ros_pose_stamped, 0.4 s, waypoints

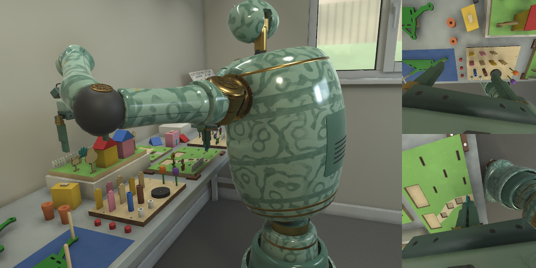R 379 -63 70, 0 0 -100, -97 -26 0, 3. L 404 440 207, 0 0 -100, 0 -100 0, 110. Base. Camera -338 862 420, 61 -75 -25, -79 -62 -5
right_pose: {position: {x: 0.3791, y: -0.0629, z: 0.0696}, orientation: {x: 0.794, y: -0.608, z: 0.002, w: 0.001}}
right_gripper: {position: 0.0026}
left_pose: {position: {x: 0.4037, y: 0.4399, z: 0.2068}, orientation: {x: -1.000, y: 0.000, z: -0.002, w: 0.001}}
left_gripper: {position: 0.1100}
base: {forward: 0.0000, left: 0.0000, turn_left: 0.000}

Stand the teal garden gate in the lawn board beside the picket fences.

right_pose: {position: {x: 0.3780, y: -0.0540, z: 0.0432}, orientation: {x: 0.794, y: -0.608, z: -0.001, w: -0.002}}
right_gripper: {position: 0.0000}
left_pose: {position: {x: 0.4039, y: 0.4393, z: 0.2071}, orientation: {x: -1.000, y: 0.000, z: -0.002, w: 0.000}}
